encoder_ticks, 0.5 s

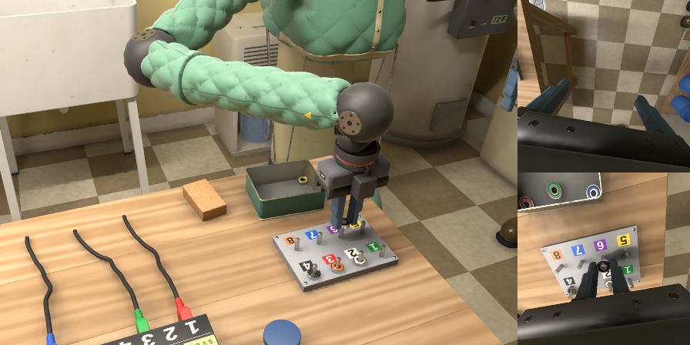R joints 74 46 -67 87 78 -100 30, 885 -337 59, 0 0 -100, -14 99 0, 21. L joints 99 27 -87 90 98 -97 64, 827 31 220, 0 0 -100, 0 100 0, 110. Torso joints 540. Camera 1511 -682 655, -77 23 -59, 26 97 4
2893,2570,1282,3033,2936,911,2385,21,3176,2360,1059,3076,3159,945,2771,110,540

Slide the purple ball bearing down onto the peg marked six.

2890,2570,1282,3033,2934,913,2384,10,3175,2361,1059,3075,3159,945,2771,110,540
